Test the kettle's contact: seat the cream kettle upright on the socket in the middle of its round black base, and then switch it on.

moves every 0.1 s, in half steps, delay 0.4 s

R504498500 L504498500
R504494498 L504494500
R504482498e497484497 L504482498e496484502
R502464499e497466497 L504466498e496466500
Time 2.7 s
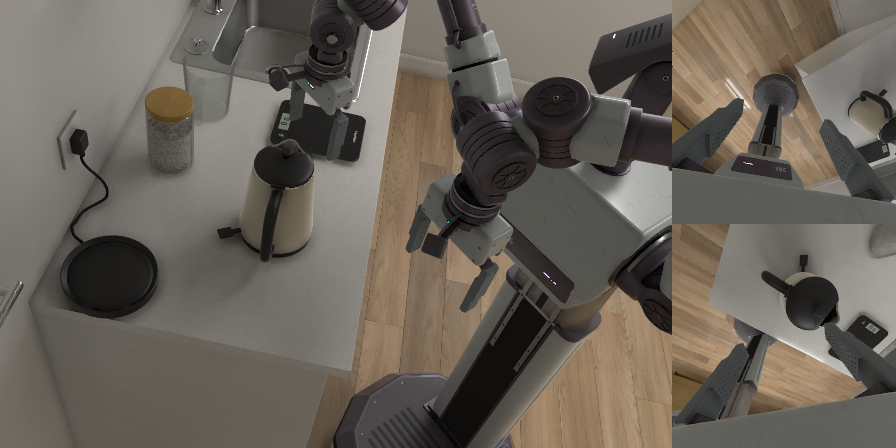C549 R519710480500600500441500581104e555625530 L562688393500600500441500580104e629605376

R504448500e499452498 L504450498e496452502
R504438500e503446497 L504440500e500450504
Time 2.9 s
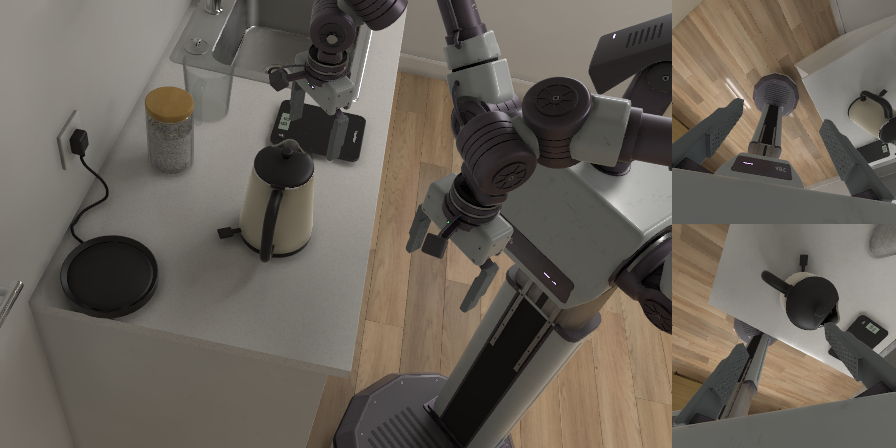C549 R519710480500600500441500580104e555625530 L562688393500600500441500580104e629605376

R504440500e503448497 L504440500e501452506
R504448500e498452496 L504448500e497454503
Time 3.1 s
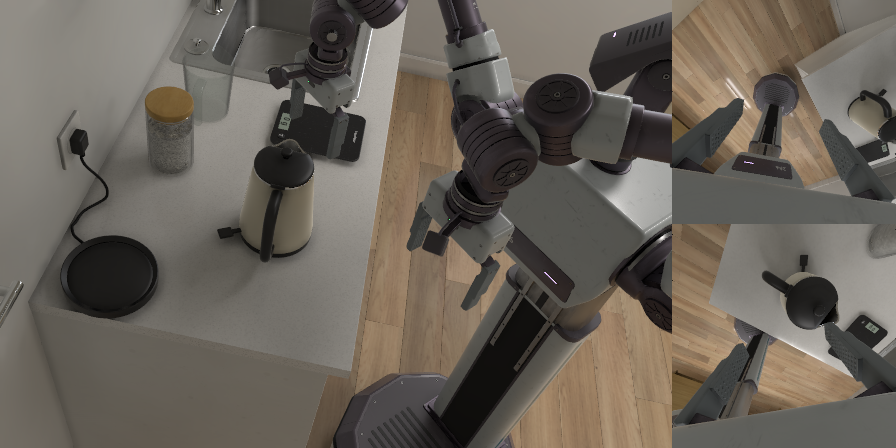C549 R519708480500600500441500581104e555625530 L562686393500600500441500580104e629605377

R504456498e495456498 L504456500e496456500
R502456499e495454498 L502456499e496456500
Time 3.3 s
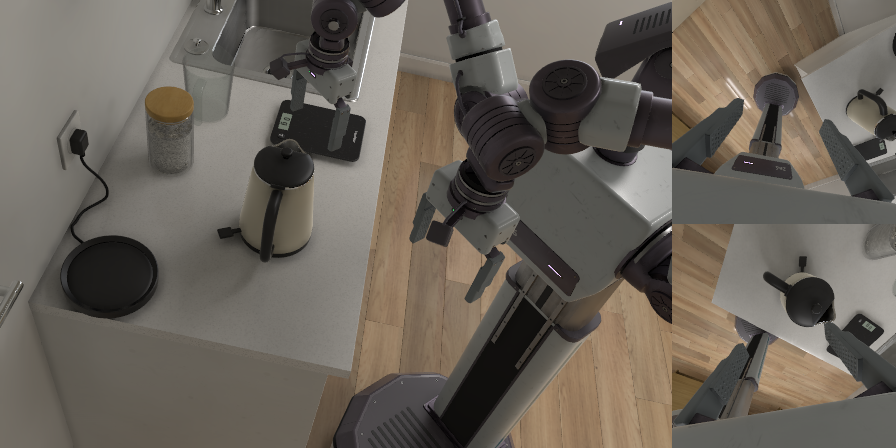C549 R519703480500600500441500581104e555620530 L562681393500600500441500580104e629600376

R502454499e497454499 L502456499e496456500
R504460500e496458500 L504460498e495456498
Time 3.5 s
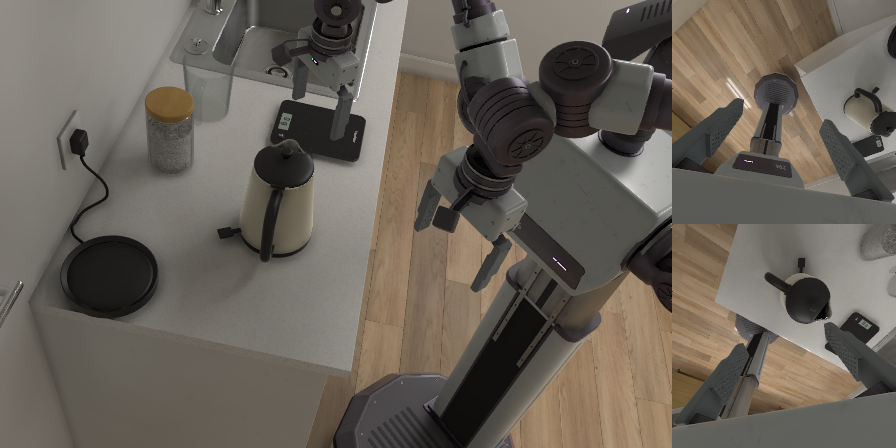C549 R519697480500600500441500581104e556614530 L562675393500600500441500580104e629595377

R506472499e492468502 L504474500e493464494
hold
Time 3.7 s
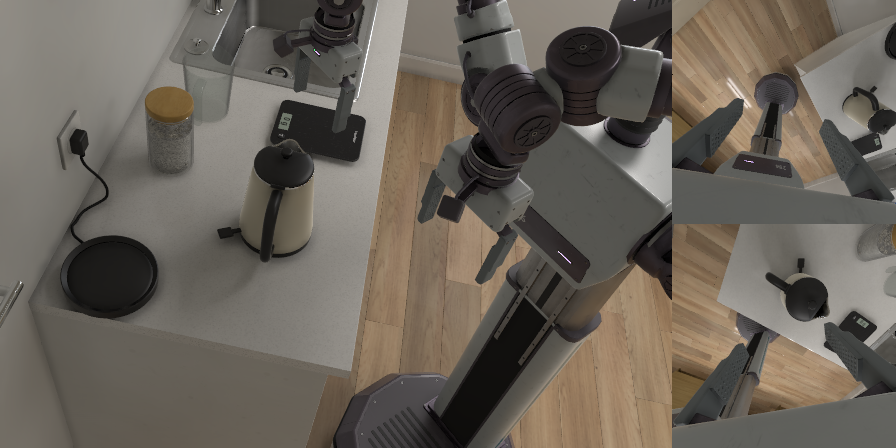C549 R519693480500600500441500580104e556610530 L562670393500600500441500580104e629590377

L504498500
hold
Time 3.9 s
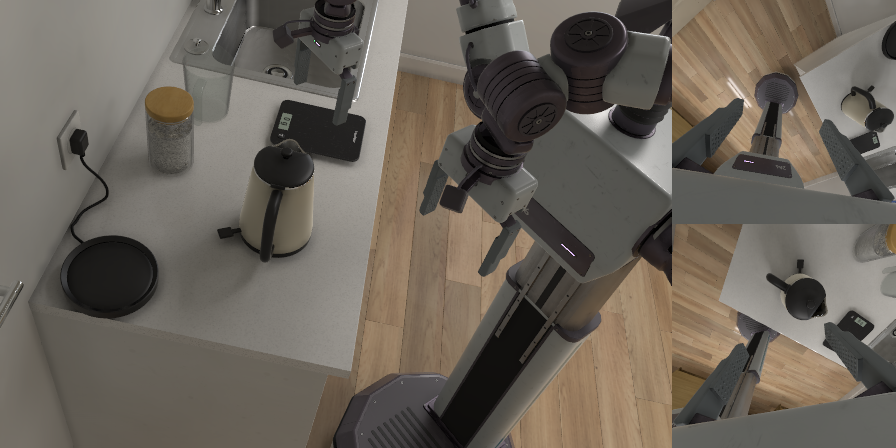C549 R518689480500600500441500581104e555606530 L561666393500600500441500580104e629586377

hold
hold
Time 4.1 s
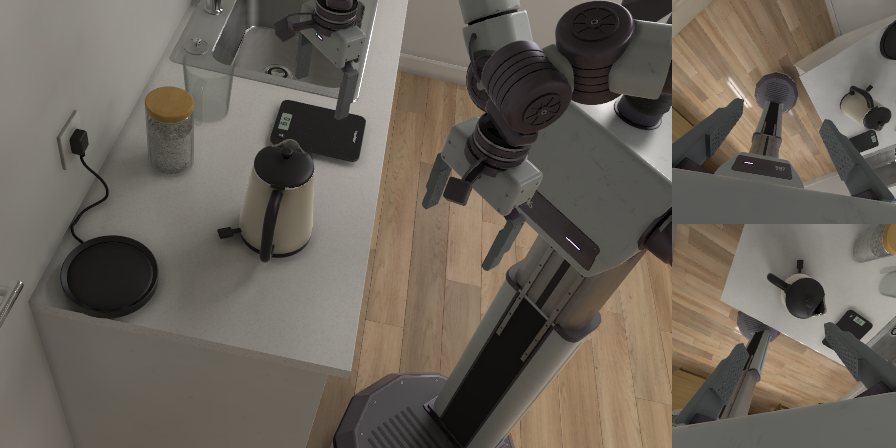C549 R519686480500600500441500581104e555602530 L562664393500600500441500580104e629582377

R499500489495500502460
R494504477488502503460
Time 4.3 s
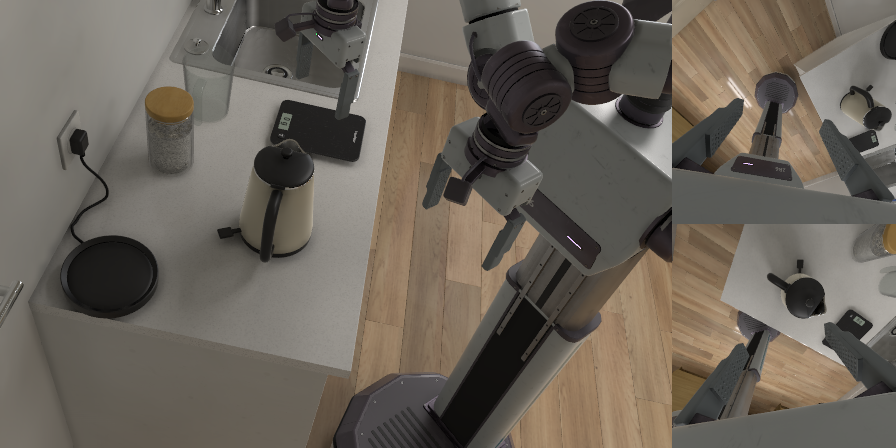C549 R519687480500600500441500580104e555602530 L562664393500600500441500580104e628582376

R481512454475502503460
R471518436462504504460
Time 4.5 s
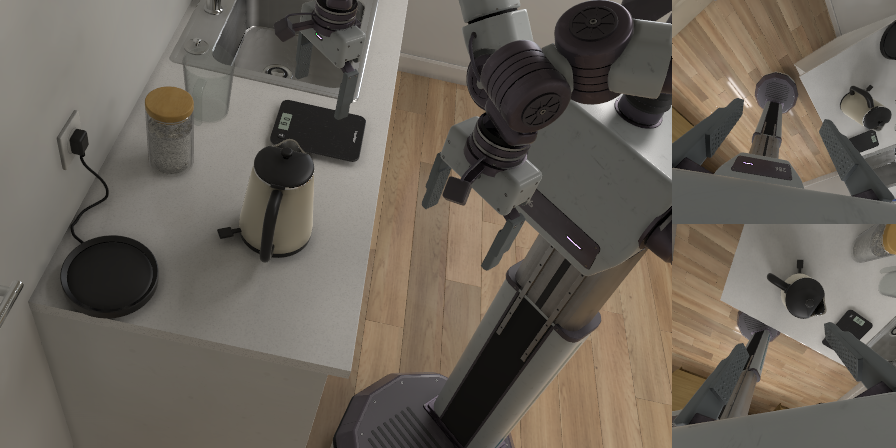C549 R519687480500600500441500581104e555602530 L561664393500600500441500580104e629582376

R464522422452506506465
R463522414447510504500
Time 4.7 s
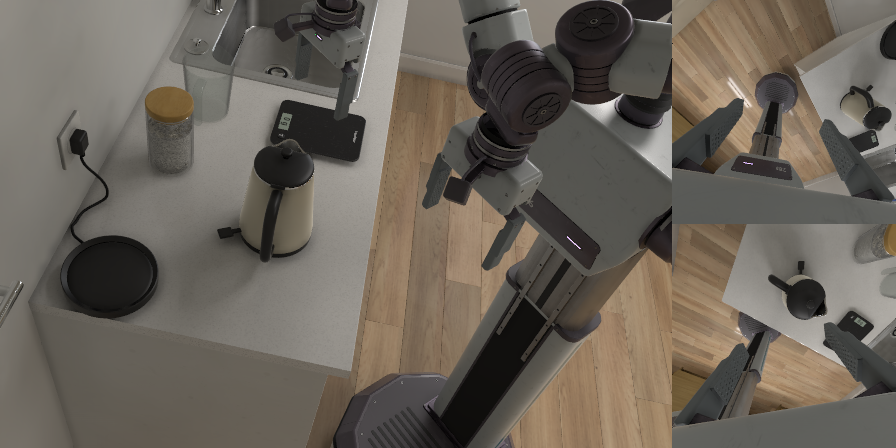C549 R518687479500600498441501581101e554602531 L562664393500600500441500580104e629582376

R464522413444512503500
R467522414444512502500
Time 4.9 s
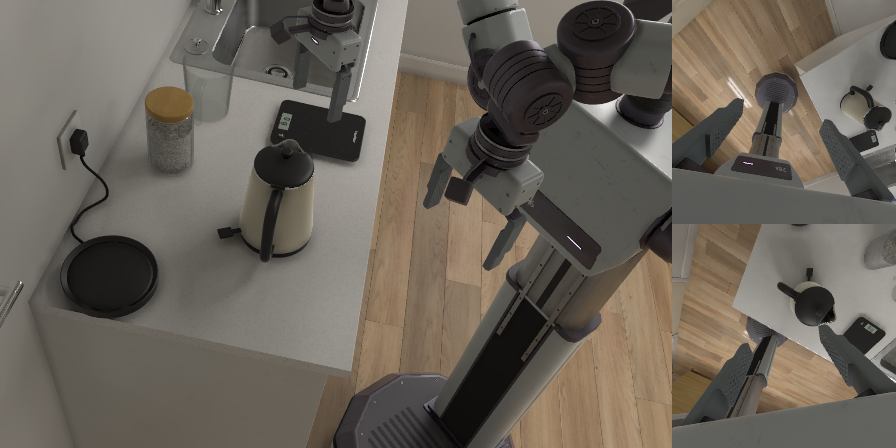C549 R516688474499599489441508581084e553605533 L562664393500600500441500580104e629582376

R470520419443514500500
R474518424446516496500e469650534
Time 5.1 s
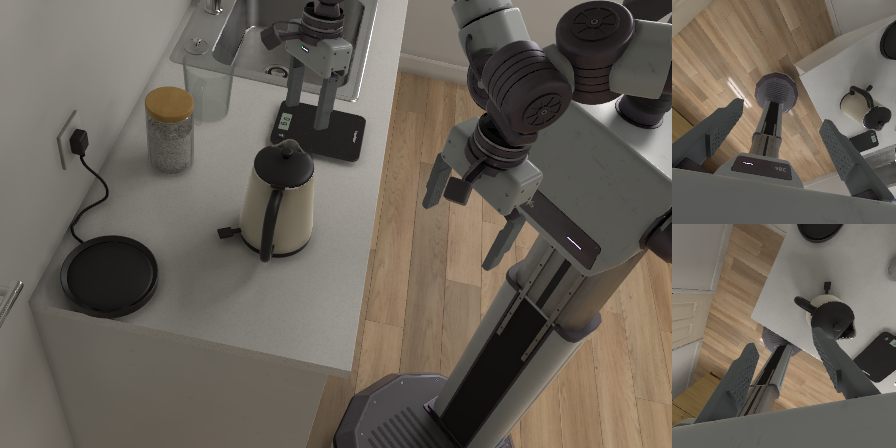C549 R512691467497596473443520580067e549613538 L561664393500600500441500580104e629582376

R481516434452514496500e487612526
R485514443458514495500e505550515
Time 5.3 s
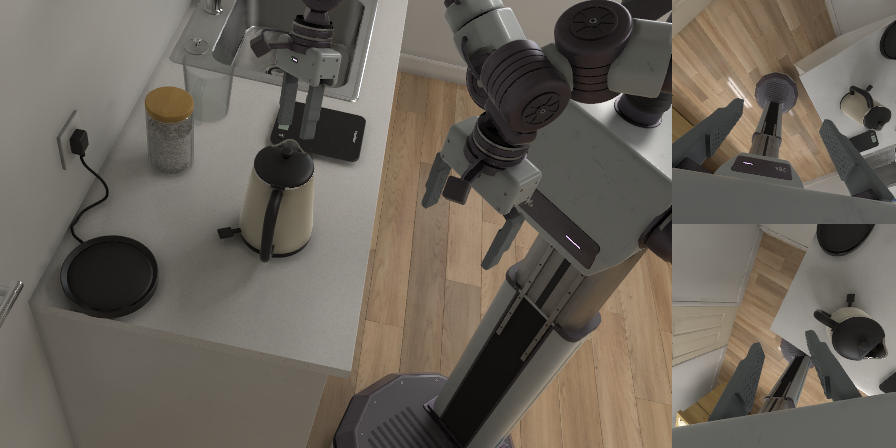C549 R508693458495590456446535577054e545623543 L561664393500600500441500580104e629582376

R488512450460514494500
R489514452458518491500
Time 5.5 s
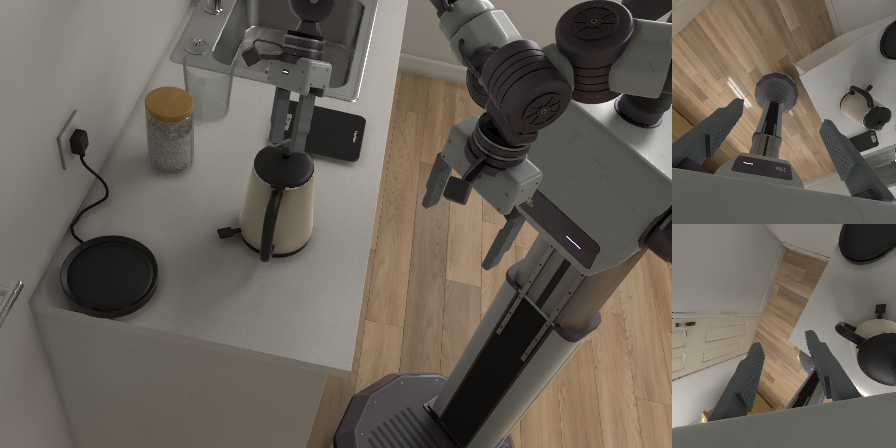C549 R505695451493580440450549571054e541637547 L562664393500600500441500580104e629582376

R488516455453520489500
R490520458452524487500
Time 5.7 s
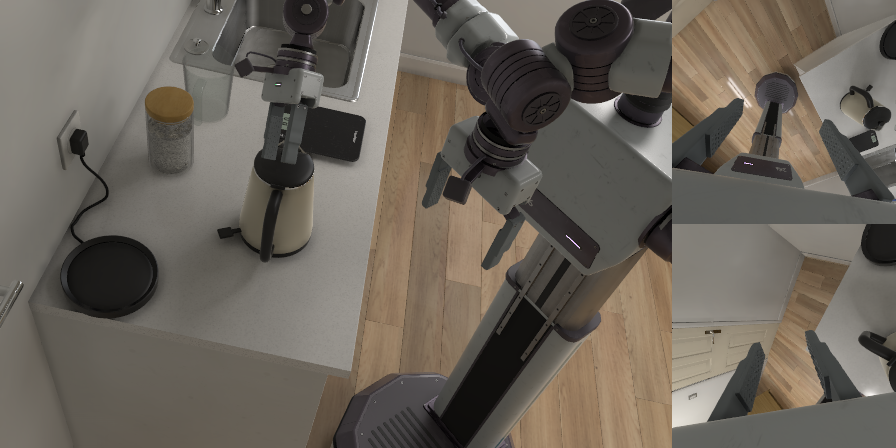C549 R503697445492570429454561565054e539649550 L561664393500600500441500580104e629581376

R491522467451526485500
R495524476454530481500
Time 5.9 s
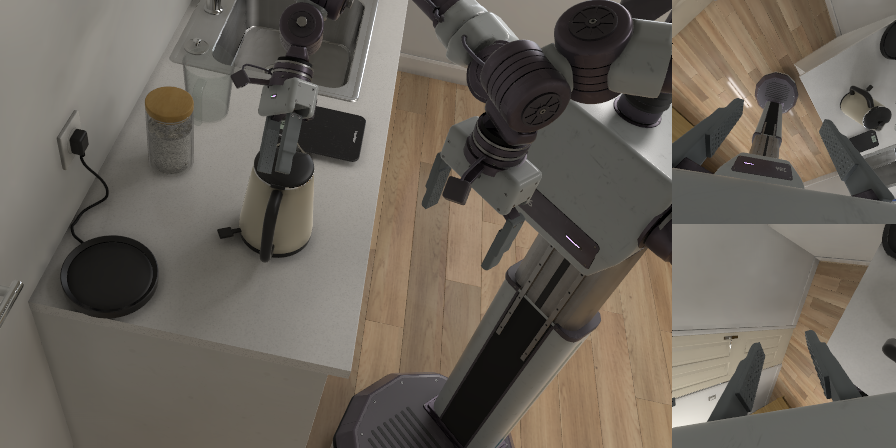C549 R501698440490560421459570558054e540651551 L562664393500600500441500580104e629582376

R501528482455532479500
R507530490459534477500
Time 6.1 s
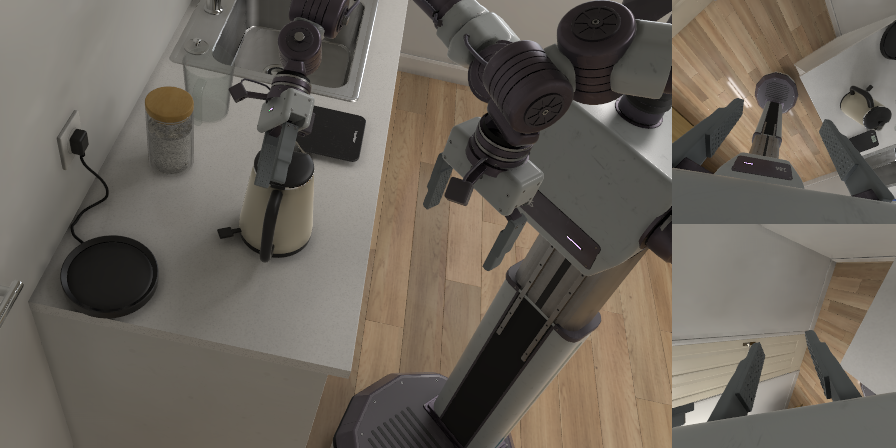C549 R500700435487548413466580549054e541652551 L562664392500600500441500580104e629582376

R510536498463538477500
R514540507468540477500
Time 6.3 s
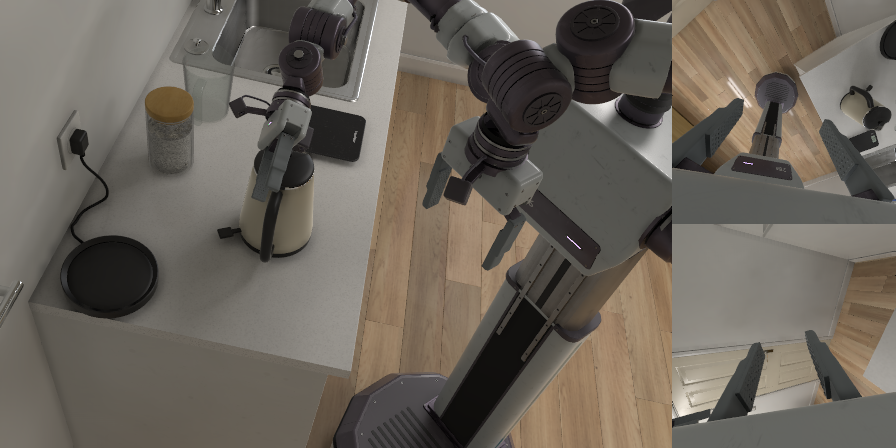C549 R499703432481535408475589539054e540655551 L562664393500600500441500580104e629582376

R516544517472544478500
R520550524475546479500
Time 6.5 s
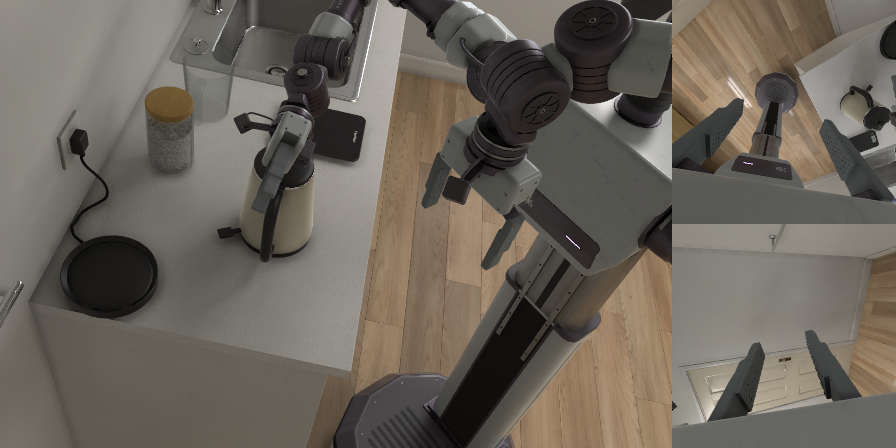C549 R499705430473523406485595527054e539659550 L561664393500600500441500580104e629582376

R521554532479550479500
R525560539485552482500
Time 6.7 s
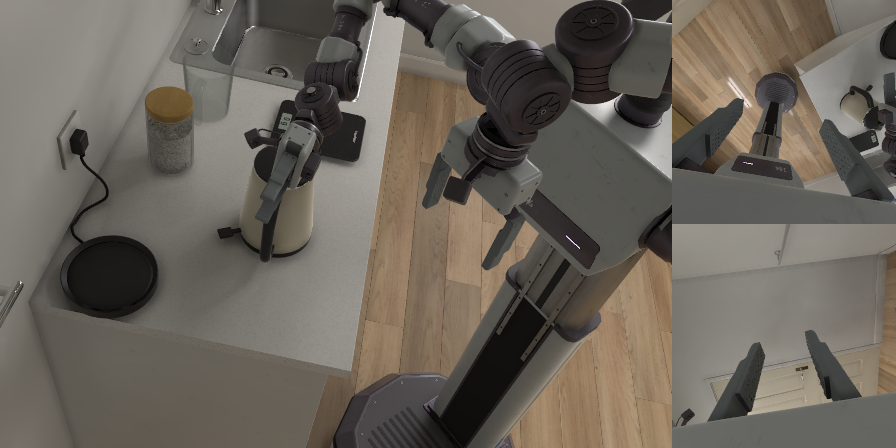C549 R499709430463515408496598517054e537665549 L562664393500600500441500580104e629582376

R528562547491554484500e557666470
R531566549496556486500e602684469
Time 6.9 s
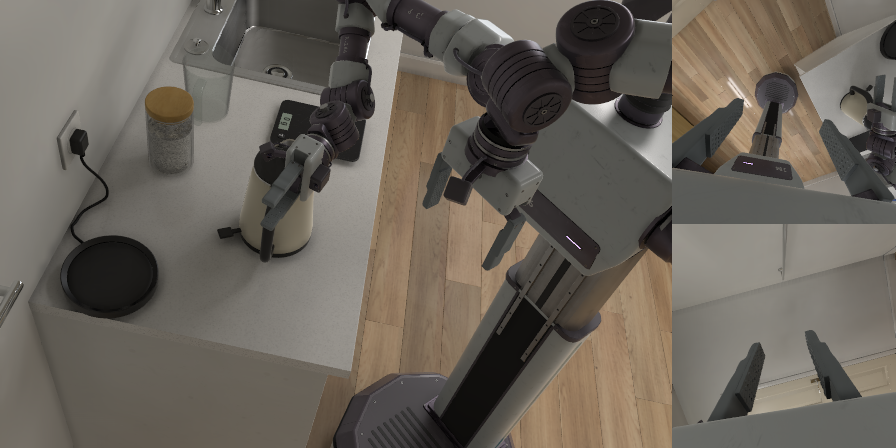C549 R501714432451510413506600508054e536673548 L562664393500600500441500580104e629582376

R531568554499558489500e649686465
R530570561502558495500e678668451
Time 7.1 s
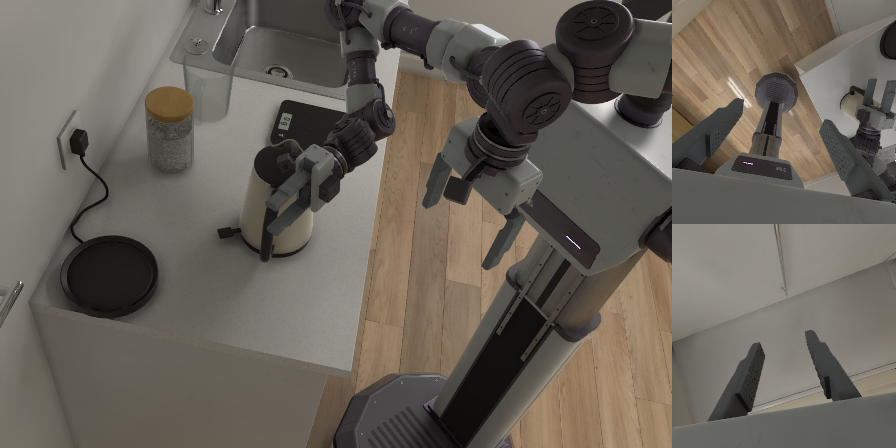C549 R502719435438508422514599500054e536684546 L562664393500600500441500580104e629582376

R529570564506558499500e686640439
R528570562511558504500e682612426
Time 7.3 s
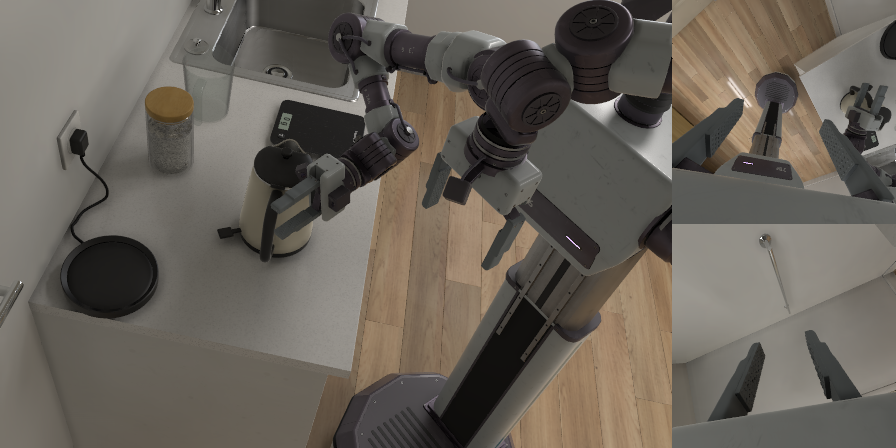C549 R505726440426510433518598495054e540699543 L561664393500600500441500580104e629582376

R527570560514558507500e671588413
R526570561517556508500e657564406
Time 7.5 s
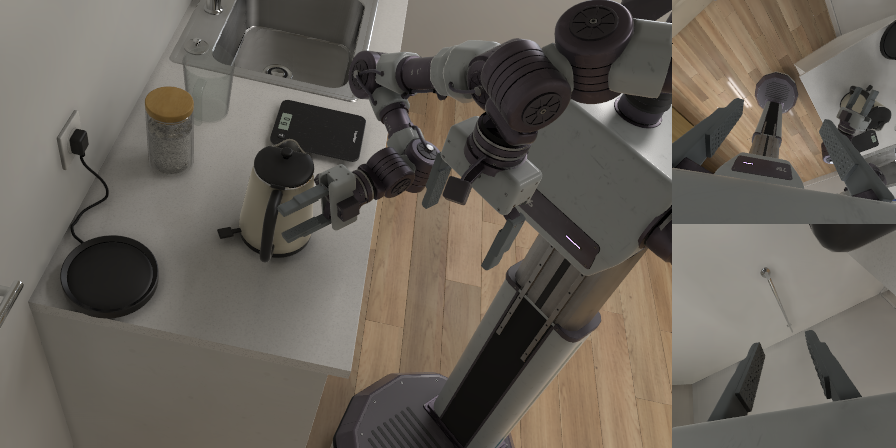C549 R508733445415514448521597491054e553717540 L562664393500600500441500580104e629581376

R527568558518554510500e640546403
R527564554518546511500e619530408
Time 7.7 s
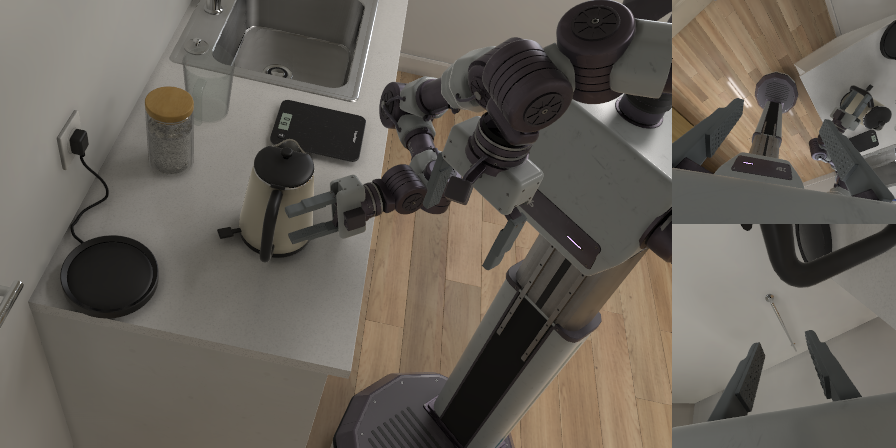C549 R511740451407515465520597490054e571731535 L562664393500600500441500580104e629582376

R524558544516536510500e594516422
R519550533510522507500e569504449
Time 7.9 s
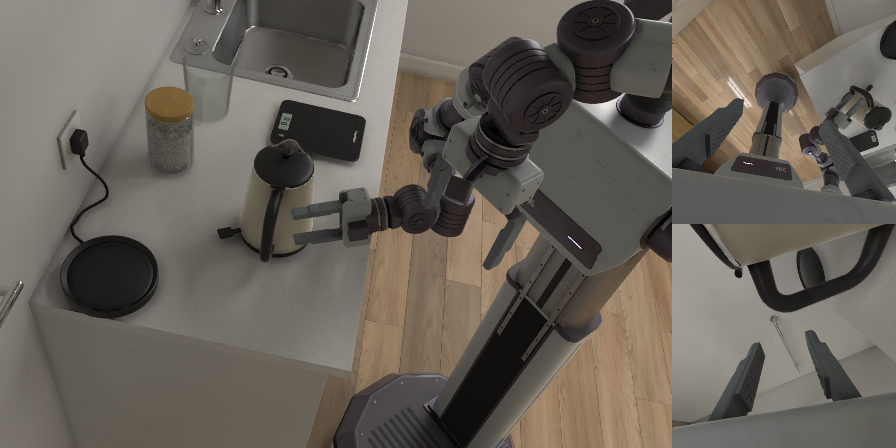C549 R513747457402514484516598491054e587740527 L562664393500600500441500580104e628582376

R514536520e546496475
R508520512e523494494
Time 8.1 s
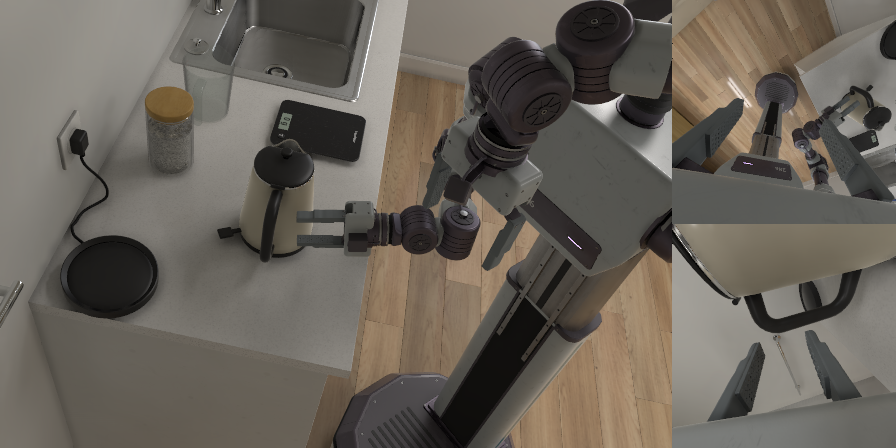C549 R515754463401512502511599494054e601744518 L562664393500600500441500580104e628582377

Re509498500
hold
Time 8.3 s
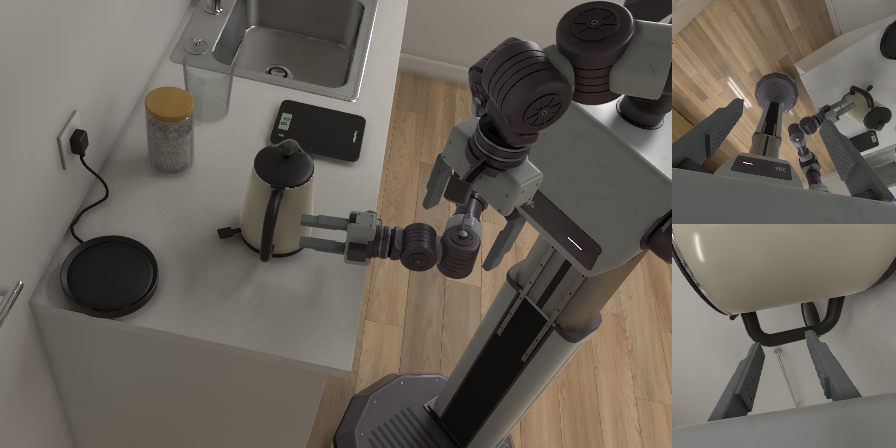C549 R517759467401508514508600499054e611746511 L562664392500600500441500580104e628582377

hold
hold
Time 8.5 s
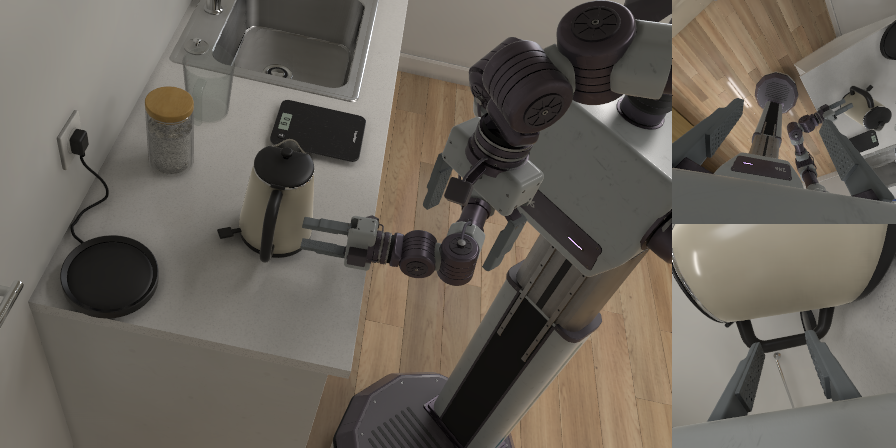C549 R518763469402507516507600499054e616746508 L562664392500600500441500580104e628582377

hold
hold
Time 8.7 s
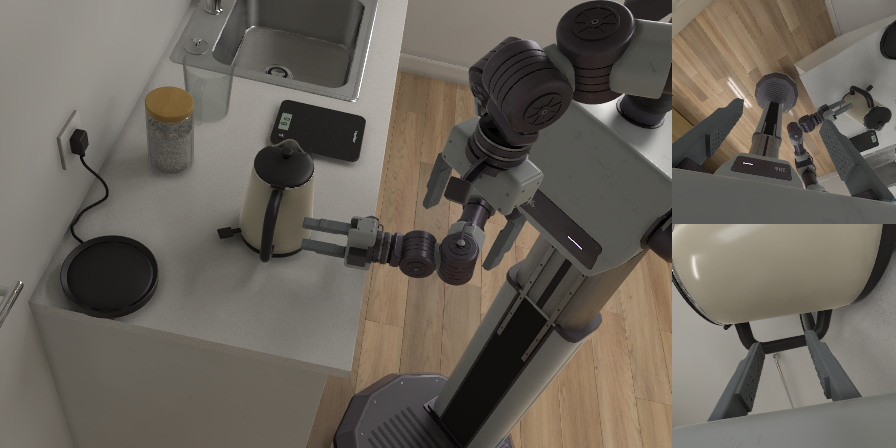C549 R518763469402507516507600499054e617745508 L562664393500600500441500580104e628582377

R504496500
hold
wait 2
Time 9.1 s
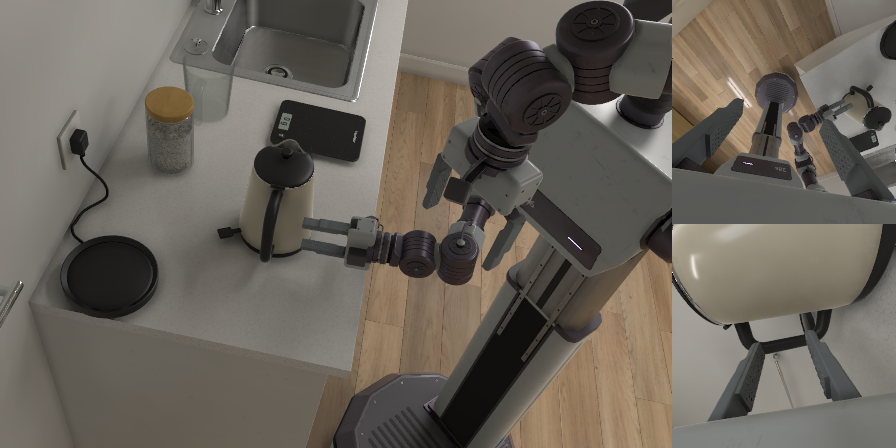C549 R518763469402507516507600499054e617746508 L562664393500600500441500580104e628582377

R494500501
R483502501e499502494
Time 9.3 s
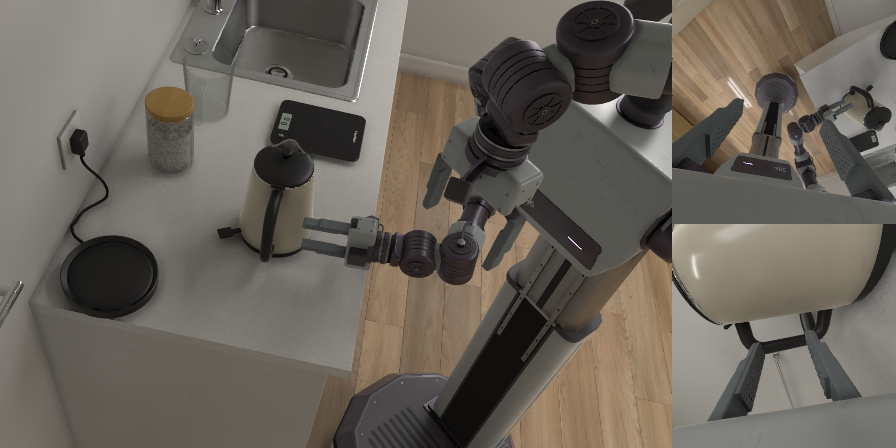C549 R519763469402507516507600499054e617746508 L562664393500600500441500580104e628582377

R463502506500498500500e501504488
R449504508e498506486
R441504511e478508490
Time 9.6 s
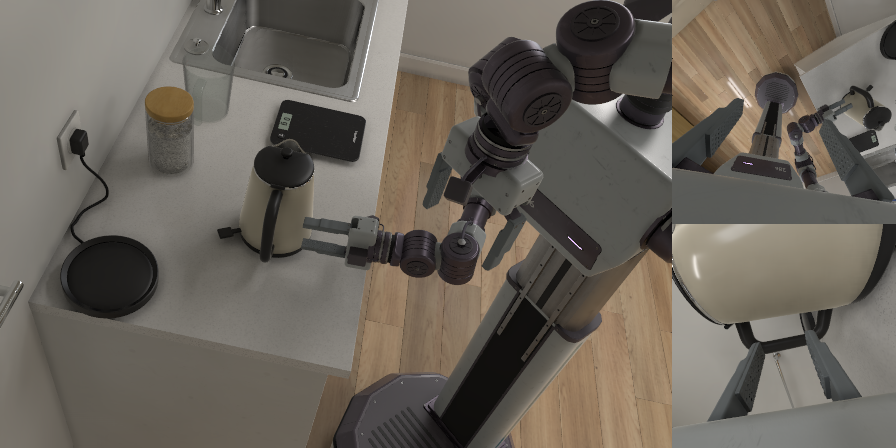C549 R519763469402507516507600499054e618745508 L562664393500600500441500580104e628582377

R439504510e461510496
R440502512
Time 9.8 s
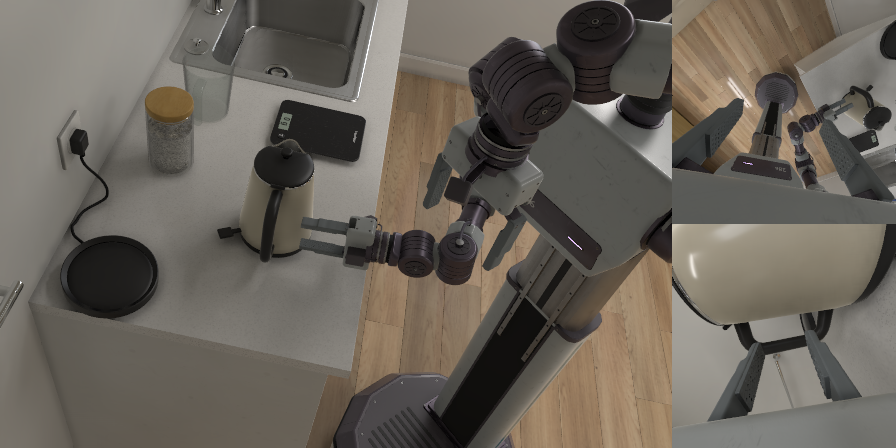C549 R517763469402507516507600499054e617746507 L562664393500600500441500580104e628582377

R446502512500500500540
R460502509500500500540
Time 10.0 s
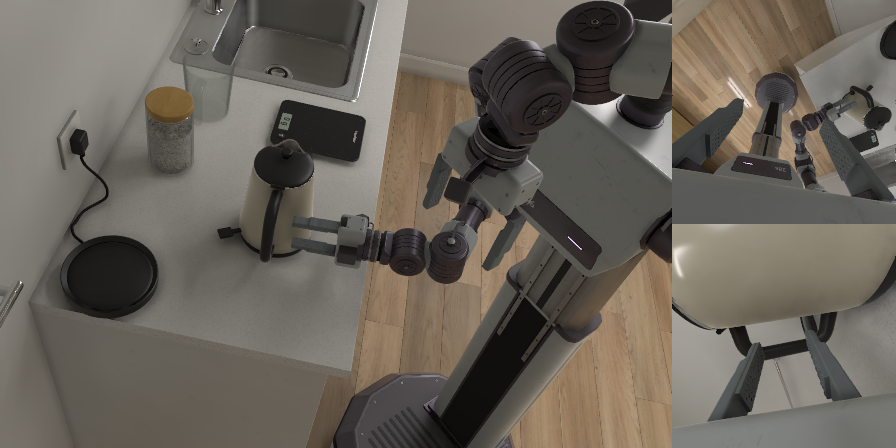C549 R512763470401507515507600499054e617746506 L562664393500600500441500580104e628582377

R474500505500500500540
R490498507500500500540
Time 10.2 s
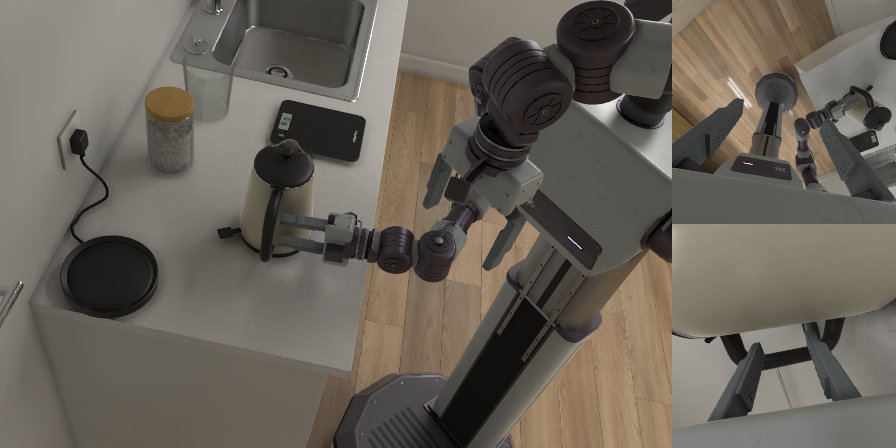C549 R506764471401507515507600499054e614747505 L562664392500600500441500580104e628582377

R500498509500500500536
hold
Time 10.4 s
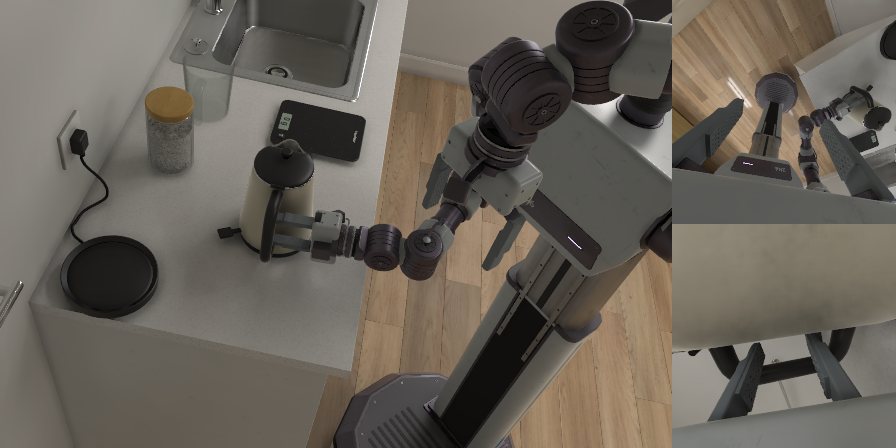C549 R500765472401507515507600499054e609748505 L561664393500600500441500580104e628582376

hold
R503498503500500500500
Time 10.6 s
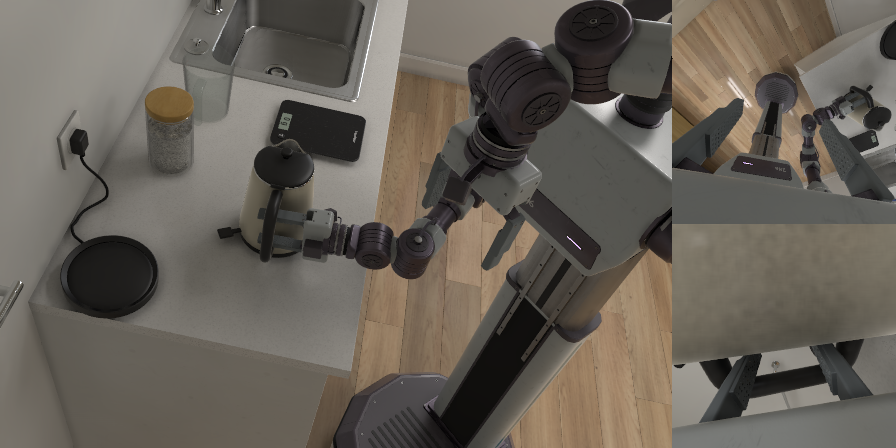C549 R497765472401507515507600499068e607749505 L561664393500600500441500580104e628582377

hold
hold
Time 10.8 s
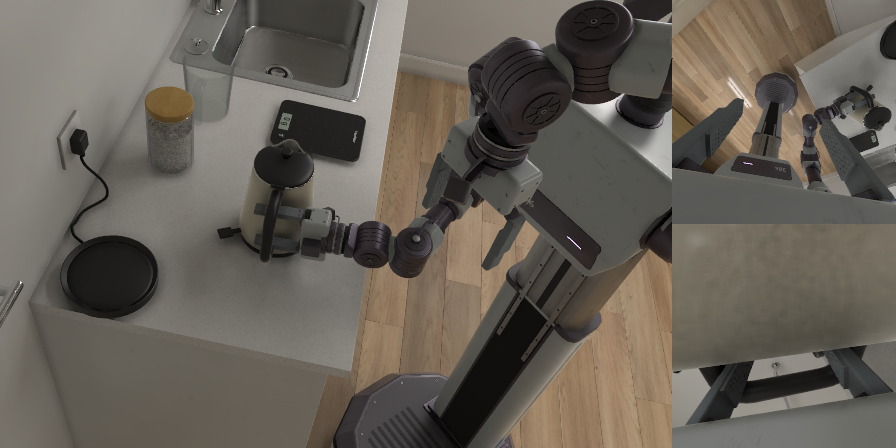C549 R496765473401507515507600499084e607748506 L562664393500600500441500580104e628582377

hold
hold
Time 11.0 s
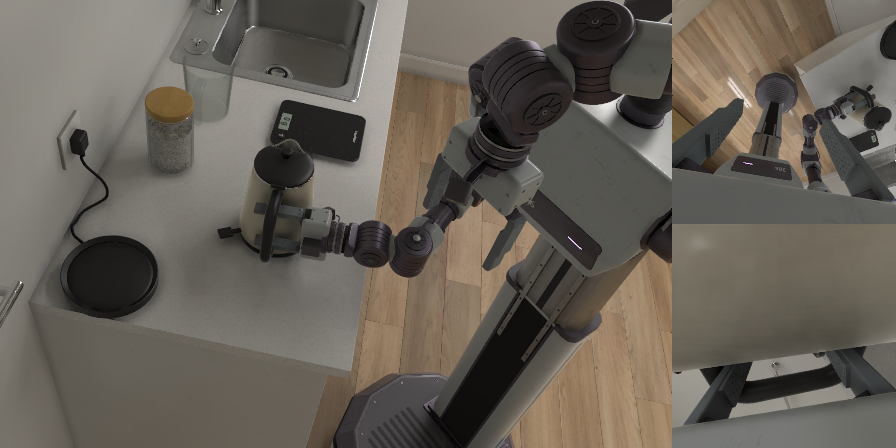C549 R496765473401507515507600499085e607748506 L562664392500600500441500580104e628582376

hold
hold
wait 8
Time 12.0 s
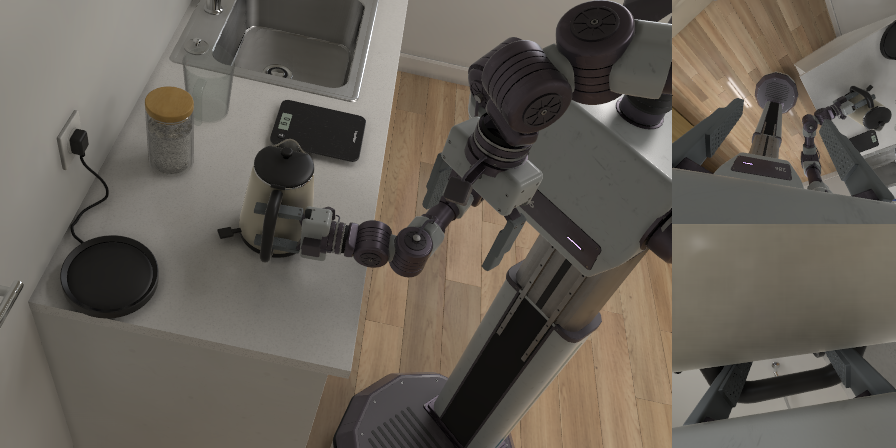C549 R496765473401507515507600499085e607748506 L562664393500600500441500580104e628582377

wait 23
R503490503502500499500
R503478503
R503454501504498500500
R502430495507494501500
R496416482509482500500
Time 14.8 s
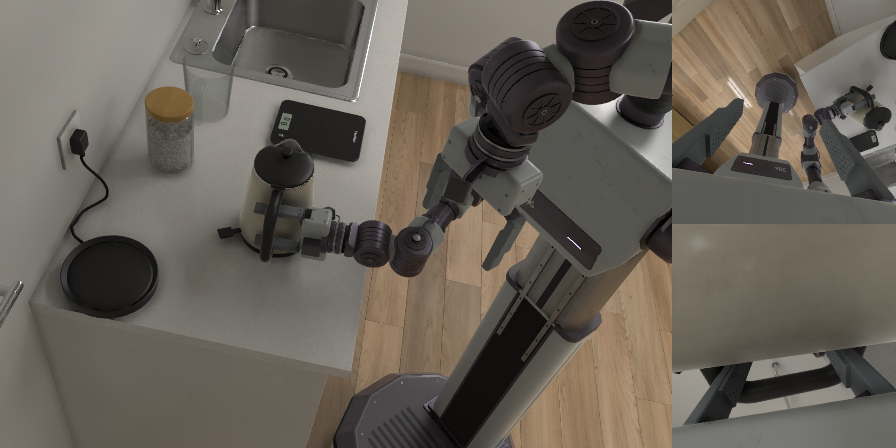C549 R496765473401507515507600499085e607748506 L562664393500600500441500580104e628582377

R485418467507470501500
R468440453505464502500
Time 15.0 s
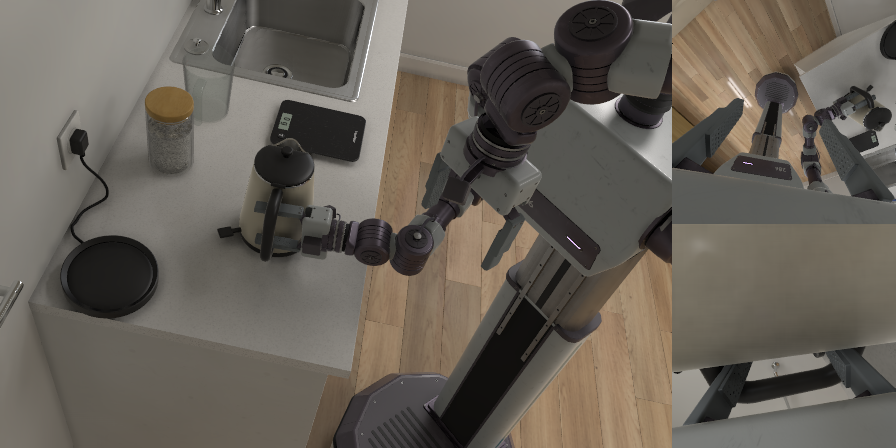C549 R496764474401508515508600498085e607748507 L561664393500600500441500580104e628582377

R457470449508462503500e422474569
R454488447508462503500e412470567
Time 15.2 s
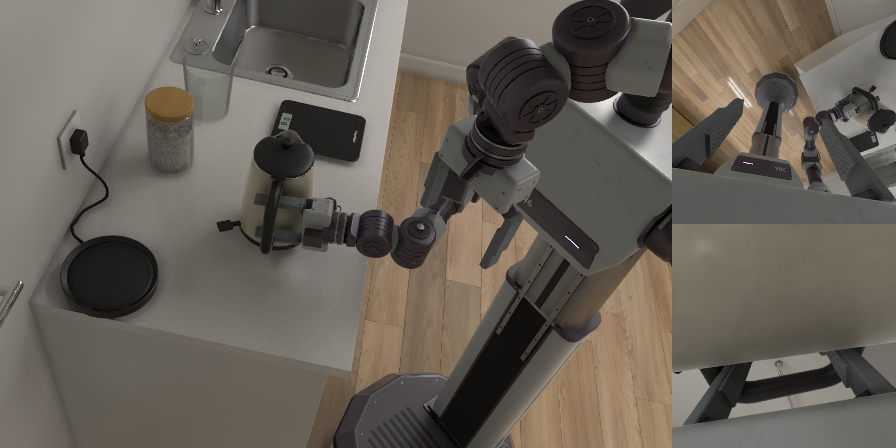C549 R496757473401508513508600499085e607748508 L561664393500600500441500580104e629582377

R456494452508462503500
R461494454508462503500
